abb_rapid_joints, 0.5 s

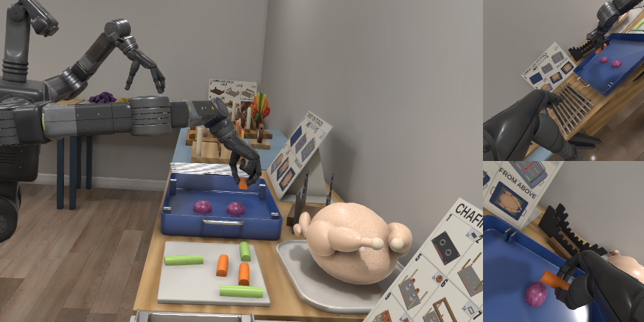R joints 104 27 -100 76 64 -75 74, 648 -168 968, -1 0 -100, 94 -35 0, 15, tips 15 31 124, 24 61 125, 7 62 124, -10 42 56, -22 41 51. L joints 105 64 -53 107 96 -98 21, 421 292 1183, 0 0 -100, -91 42 0, 96, tips 15 12 123, 21 -106 124, 4 -106 125, -13 -107 122, -28 -104 102. Torso joints 253. Base. Camera 113 -1554 1349, 35 91 -21, 94 -34 8
T_ROB_R: MoveAbsJ [104.2,27.4,-100.2,76.4,64.5,-74.9,74.5], vmax, fine, tool0;
T_ROB_R: g_MoveTo 15.2;
T_ROB_R: Set_thumb [14.9,30.9,123.8];
T_ROB_R: Set_index [24.3,60.6,125.3];
T_ROB_R: Set_middle [6.9,61.7,124.4];
T_ROB_R: Set_ring [-10.0,41.9,56.1];
T_ROB_R: Set_little [-21.8,41.2,51.0];
T_ROB_L: MoveAbsJ [104.8,64.4,-52.9,106.9,95.9,-98.0,20.5], vmax, fine, tool0;
T_ROB_L: g_MoveTo 96.0;
T_ROB_L: Set_thumb [15.1,12.0,123.1];
T_ROB_L: Set_index [21.1,-105.7,124.2];
T_ROB_L: Set_middle [4.0,-106.2,125.3];
T_ROB_L: Set_ring [-12.5,-106.9,121.5];
T_ROB_L: Set_little [-28.1,-104.4,102.2];
Set_torso [253.0];
Set_base [0.0,0.0,0.0];

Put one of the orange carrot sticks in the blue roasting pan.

T_ROB_R: MoveAbsJ [98.7,10.8,-101.3,55.4,64.9,-67.1,68.6], vmax, fine, tool0;
T_ROB_R: g_MoveTo 0.7;
T_ROB_R: Set_thumb [16.8,44.9,119.4];
T_ROB_R: Set_index [22.9,53.3,122.9];
T_ROB_R: Set_middle [6.4,56.2,122.3];
T_ROB_R: Set_ring [-10.5,41.5,56.7];
T_ROB_R: Set_little [-21.1,40.4,51.6];
T_ROB_L: MoveAbsJ [105.3,64.2,-52.7,106.7,96.0,-98.5,20.7], vmax, fine, tool0;
Set_torso [250.6];
